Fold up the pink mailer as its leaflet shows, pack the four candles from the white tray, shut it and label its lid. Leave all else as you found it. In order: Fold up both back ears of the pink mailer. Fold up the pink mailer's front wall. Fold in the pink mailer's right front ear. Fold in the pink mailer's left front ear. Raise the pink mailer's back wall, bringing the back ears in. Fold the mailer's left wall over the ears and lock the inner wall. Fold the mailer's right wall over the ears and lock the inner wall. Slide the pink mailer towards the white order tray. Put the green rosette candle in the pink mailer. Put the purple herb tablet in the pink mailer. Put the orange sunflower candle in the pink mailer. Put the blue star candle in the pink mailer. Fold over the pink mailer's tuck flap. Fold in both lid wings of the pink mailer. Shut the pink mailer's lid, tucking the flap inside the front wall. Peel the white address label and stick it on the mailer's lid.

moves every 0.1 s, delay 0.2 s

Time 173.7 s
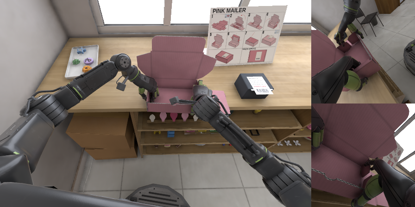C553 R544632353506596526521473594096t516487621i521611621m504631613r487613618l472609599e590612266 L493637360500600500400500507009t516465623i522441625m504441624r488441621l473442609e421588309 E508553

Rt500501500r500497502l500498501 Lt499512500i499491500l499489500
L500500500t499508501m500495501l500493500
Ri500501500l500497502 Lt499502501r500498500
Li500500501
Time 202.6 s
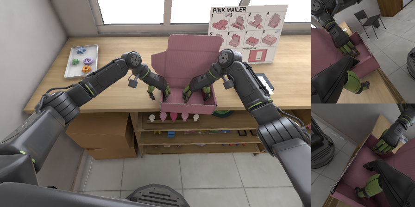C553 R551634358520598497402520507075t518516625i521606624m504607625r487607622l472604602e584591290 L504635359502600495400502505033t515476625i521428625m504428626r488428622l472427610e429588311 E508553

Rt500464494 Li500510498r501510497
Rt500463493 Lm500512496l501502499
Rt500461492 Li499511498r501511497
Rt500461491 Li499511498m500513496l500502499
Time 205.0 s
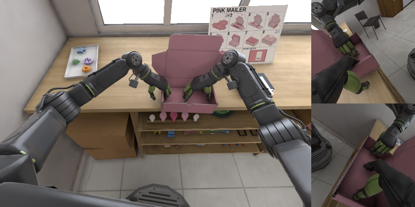C553 R551634358512599498401512506092t515500626i521606624m504607625r487607622l472604602e584591290 L505635359503600495400503506032t515476625i521429626m504430625r488430621l473428609e430588311 E508553

Rt500476491i500497501m500496500r500496500l500498501 Lm500514494
R508505497t500498497i500488501m500487500r500488500l500491505 L488502503r500510498
R501503498t499502498m500487500l500492504 Li499515496
R494497499499500501500i500489500m500488500r500489500l500493503 Lm500513495
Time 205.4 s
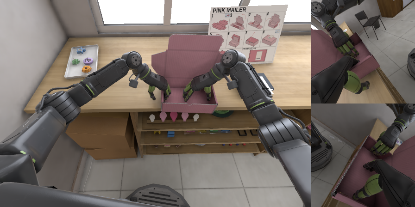C553 R551635358513599497401513507080t516507627i521600626m504602625r487602622l472601604e584591290 L504635360502600495400503505030t515476625i521432625m504432624r488432621l472428609e429588311 E508553

R489492500i500489499m500488500r500489500l501492503 Lm500508497r500504499
R488487500500500502500t500493498i500488500m500488500r500489500l500489502 Li500505499m500504499r500501500
R489482499501499502500t500504499i500488500m500488500r500489500l500483502 Li501502500m500502500r500499500
R492477499501499503500t500507499i500488500m500488500r500489500 Li501499501m500499501r500493502
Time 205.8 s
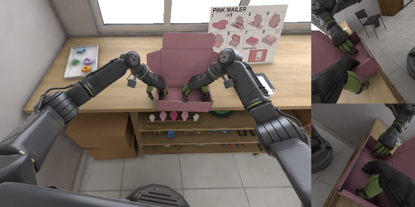C553 R546632358512599496401512507059t515511625i521584625m504585625r487587622l473589609e582591291 L502636360501600495400502504021t515476625i520441623m504440622r488439620l472428609e428588311 E508553

R495474499501500504500t500509499i500488500m500488500r500488500l500489500 Li501497501m500496502r500492502
R501474499501500504500t500510500i500495500m500495500r500493500l500496500 Li500492502m500492503
R506476499501500504500t500503500i500496500m500496500r500494500l500496500 Li500492502m500492503r500497500
R511479498501500504500t500503500 Li500493501m500494501
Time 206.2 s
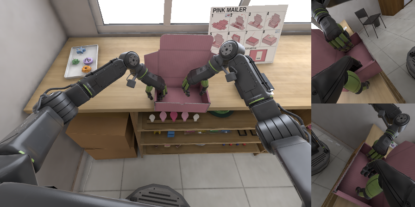C553 R545622358507600498400507506036t515520624i521571625m504571625r487573622l472573609e583589292 L502636360501600495400501504024t515476625i521437624m504436624r488431622l472428609e428588311 E508553

R516484498500500504500m500499500
R521490498500500504500t500507498i500496499m500498499 Lm500499500
R524494497500500504500t500501500i500499500m499500500
R523497497500500504500t500505500i500497500m500498500
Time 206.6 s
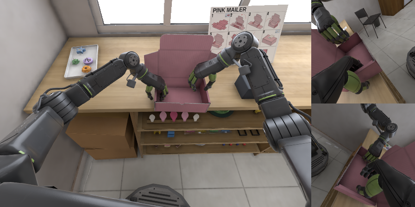C553 R551616358501600498400501506030t515524624i521568625m504570625r487570622l472572610e587587291 L502636360501600495400501504030t515476625i521431625m504431625r488430621l472428609e428588311 E508553

R521499498500500504500t500499501i500501501m500501501
R517500499500500505500t500499500i500502500m500500501
R514500499501500505500
R511501500501500505500
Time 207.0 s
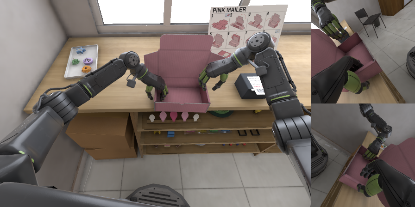C553 R560615358494600498400494506028t515526624i521568626m504570626r487570622l472572610e591586289 L502636360501600495400501504031t515476625i521431625m504431625r488430621l472428609e428588311 E508553

R510502500500500505500m500500499
R510502500500500505500
R510502500501500505500
R510502500501500505500
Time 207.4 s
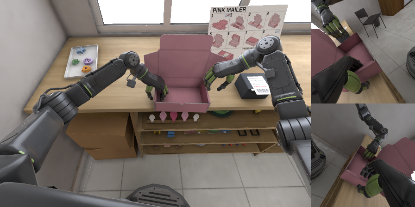C553 R565616358486599499401486506030t515525624i521569625m504569625r487570622l472572610e592586289 L502636360501600495400501504031t515476625i521431625m504431625r488430621l472428609e428588311 E508553

R510502500500500504500
R506501499500500503500
hold
hold
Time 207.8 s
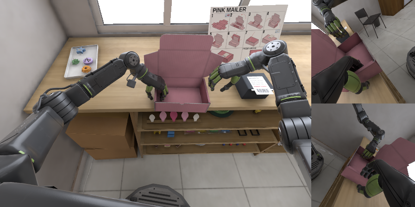C553 R568617359479598500402479506030t515525624i521569625m504569625r487570622l472572610e593585289 L502636360501600495400501504031t515476625i521431625m504431625r488430621l472428609e428588311 E508553

R499498499
hold
R495500502500499500500
R489502505501498500500
R488505505 L499499499
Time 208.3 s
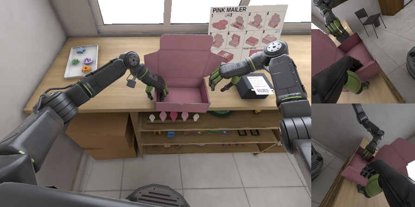C553 R568618359479598500402479506030t515525624i521569625m504569625r487570622l472572610e592584289 L502636360501600495400501504031t515476625i521431625m504431625r488430621l472428609e428588311 E508553

R490507503501499499500
R494504501
hold
hold
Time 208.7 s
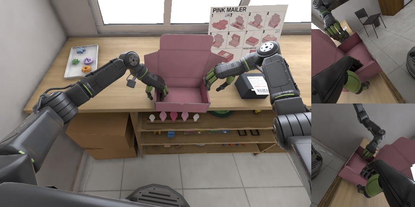C553 R564620361480598500402480504030t515525624i521569625m504569625r487570622l472572610e589584291 L502636360501600495400501504031t515476625i521431625m504431625r488430621l472428609e428588310 E508553

R500499499
hold
R499500499
R499502498
R499505498
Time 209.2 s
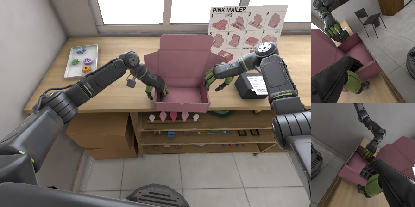C553 R564620361480598500402480504030t515525624i521569625m504569625r487570622l472572610e589584291 L502636360501600495400501504031t515476625i521431625m504431625r488430621l472428609e428588311 E508553

R500506499
R500507498m500500501
R500508498
R500509499
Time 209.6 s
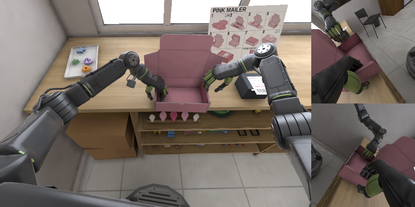C553 R564621362479598501402479503030t515525624i521569625m504569624r487570622l472572610e589584292 L502636360501600495400501504031t515476625i521431625m504431625r488430621l472428609e428588311 E508553

R500509499499500499500m500501502
Ri500500501
R501509498m499501503
hold
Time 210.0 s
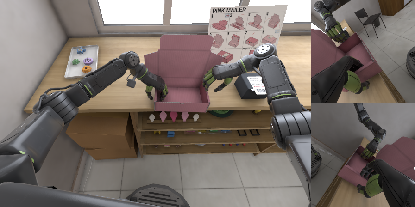C553 R564622362478598501403478503029t515525624i521569625m504569624r487570622l472572610e589584292 L502636361501600495400501504031t515476625i521431625m504431625r488430621l472428609e428588311 E508553

hold
R500499499499500499500t500496500i500505500m499506503r500504500l500504500 L499495497506500500500t500498500r500503500l500503500
R499490498501501499500i500506500m500507503 L499491495511500500500t500493499i500502500m500502500
R495489495505501496500m500508502 L498490493513500500500t500497500i500503500m500503500
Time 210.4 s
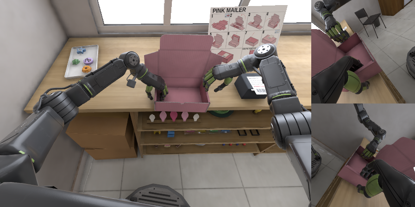C553 R564621362478597501403478503030t515524624i521569626m504569625r487570622l472572610e589584292 L502636361501600496400501504031t515476625i521431625m504431625r488430621l472428609e427588311 E508553

R492493489508501492500i500501499m500501499 L498490492513500500500t500496499i500502500m500502500
R491496487510502490500m500498498 L497490491513500500500t500501500i500499500
R490497487510502490500i500499500 L498490493512500500500i500501500
R490498489510501490500 L499494496507500500500
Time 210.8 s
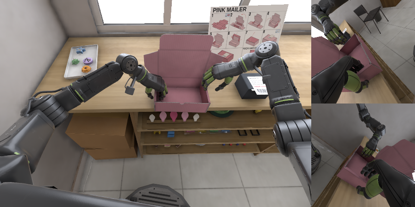C553 R562619359486599510401486503039t515521624i521574625m504575627r487574622l472575610e593591284 L501632358501599516400500504023t515471624i521433625m504433625r488433621l472431609e418589306 E508553

R491501490509501491500
R494510494506501495500
R498519497502500498500
R500523499
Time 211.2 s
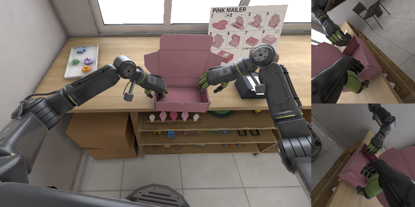C553 R558619355500597524400499504038t515521624i521573625m504573625r487574622l472575610e596597278 L501630357501597524400500504024t515472624i521434625m504433625r488433621l472431609e416589306 E508553

R500522499
R499513499
hold
R500499499
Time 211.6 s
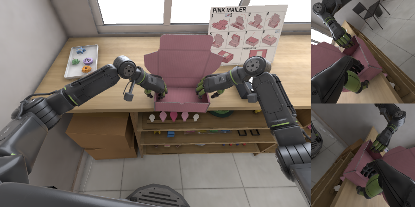C553 R558629355501597524400500504038t515521624i521573625m504573625r487574622l472575610e595600276 L501630357501597524400500504024t515472624i521434625m504433625r488433621l472431609e416589306 E508553

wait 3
L500498498
hold
hold
L499499499
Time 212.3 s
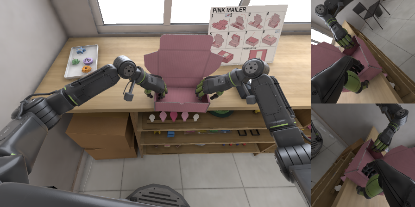C553 R558629355501597524400500504038t515521624i521573625m504573625r487574622l472575610e595600276 L501630357501597524400500504024t515472624i521434625m504433625r488433621l472431609e416589306 E508553

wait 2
Rt500504501i500495500m500495500r500494500l500496500 Lt500496500i500504500m500505500r500504500l500505500
hold
Rt500504500i500494500m500495500r500494499l501496500 Li500504500m500505500r500504500l500505500
Rt500506500i500494500m500495500r500494499l501495500 Lt500497500i500505500m500505500r500504500l500505500
Ri500494500m500495500r500494500l500495500 Lt500497500m500505500r500504500l500505500
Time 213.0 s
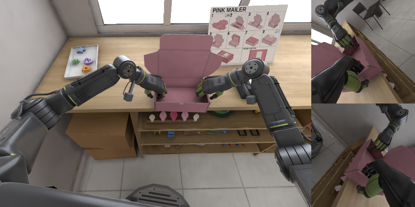C553 R558629355501597524400500504030t515524625i521569626m504569625r487569622l472572610e595600276 L501630357501597524400500504017t515469624i521437625m504437625r488437621l472435609e416589306 E508553

Rt500505500i500494500m500495500l500495500 Lt500497500i500505500m500505500r500504500l500505500
Rt500505500i500494500m500495500r500495500l500494500 Lt500497500i500505500m500506500r500504500l500505500
Rt500505500i500494500m500495500r500495500l500494500 Lt500496500i500505500m500503500r500504500l500505500
Rt500505500i500499500m500494500r500495500l500494500 Lt500499499i500501499m500501499r500507500l500505500
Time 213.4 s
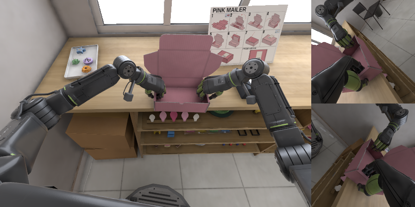C553 R558629355501597524400500504018t515530625i521562626m504563625r487563622l472566610e595600276 L501630357501597524400500504009t515466624i521442626m504443626r488441621l472441609e416589306 E508553

R500499499t500505500m500494500r500500499l500494500 Lt501493498i499503498m500502498
Rt500506499i500501499m500500499r500501499l500494500 Lt501488496i499506498m500504498r500502499l501501500
Rt500506500l500494499 Lt501486495i499506498m500504498r500503499l501501500
Rt500501500i500498500m500497499l501498499 Lt501486496i500507498
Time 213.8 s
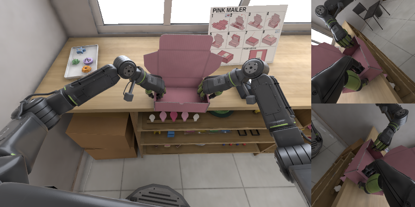C553 R558629355501597524400500504009t515536625i521560626m504559627r487560622l472558610e594600276 L501629357501597524400500504007t515466624i521444625m504444625r487445622l472445610e416589306 E508553

Rt501506498i500495499m501495499l501497499 Lm501505498r501503499
Rt501512495i500492498m501493498r500499500 Lr501504498l500502499
Rt501515494i499492497
Rt501514495
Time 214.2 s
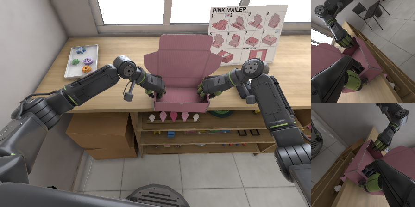C553 R558629355501597524400500503007t515537625i521559625m504559626r487560621l472558610e595600276 L501629357501597524400500505005t515465624i521445625m504444625r487445622l472445610e416589306 E508553

Rm500494498 L499499499500499500500
Rr500499500
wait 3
R501498499
hold
Lt501486495m500504498l501502500
R500498499 L499499500
R495498502 L493499503500499500500
R486499509500500500500 L484499507500498500500
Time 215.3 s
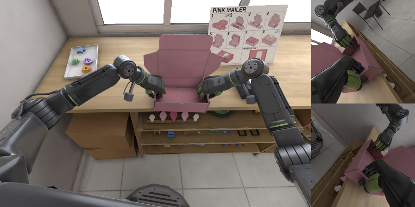C553 R558629355501597524400500503005t515538624i520558625m504558626r487559621l472557610e595600276 L501629357501597524400500504005t515465624i521445625m504445625r487445622l472445610e416589306 E508553

R479499514500499500500 L478499511
R477498515 L475499513500498499500
R477498514500499500500 L475499513
R478498514 L476499511500498500500e490493498
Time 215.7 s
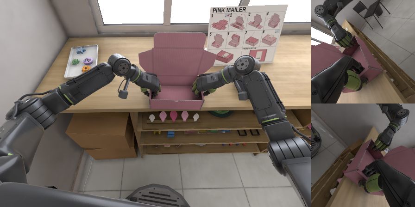C553 R550629361501597524400500502005t515538624i520558625m504558626r487559621l472557610e589598282 L493629362501597524400500502005t515465624i521445625m504445625r487445622l472445610e412587305 E508553

R479499514 L477499511i499506498m500503499l501503499
R478499514501499500500t501513495i500494498m500493497r501499500l500497499 L477499512500498500500
R478499514 L476500512500498500500
R478498514500499501500 L476499512500498500500
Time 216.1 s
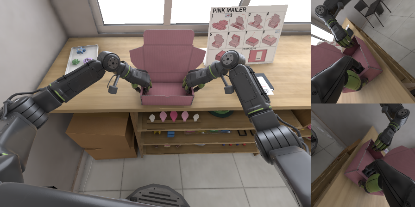C553 R540629367500597524400500500005t515538624i521558625m504558626r487559621l472557610e581595289 L483630367500597524400500501005t515465624i521445625m504444626r487445622l472446610e409585304 E508553

R479498513 L477499511500498500500
R479498514501500500500 L477499511500498500500
R484499511501500500500t501507498i500497499m500497499l500499500 L482499509500498500500t501493498i500503499m500502499r500502499l500501500
R493499504t500501500i500501500m500500501l500499500 L491499504t500501500i500501500m500501500r500500501l500499500
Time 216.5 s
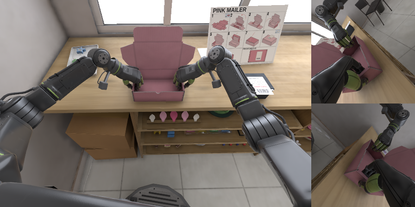C553 R530629374499597524400500498005t515538624i521558625m504558626r488559621l471557610e572590295 L473630372500597524400500499005t515465624i521445625m504444626r487445622l472446610e406584303 E508553

Rt500498500i500502500m500502500r500502500l500502500 Lt500502500i500498500m500498500r500498500l500498500
Rt500496500i500504500m500504500r500505500l500502500 Lt500504500i500496500m500496500r500496500l501497500
Rt500489500i500510500m500508500r500511500l500517499 Lt500510500i500486500m500489500r500488499l500486500
Rt500487500i500515500m501514499l501516499 Lt500511500i500484499m500487499r500484499l501478499
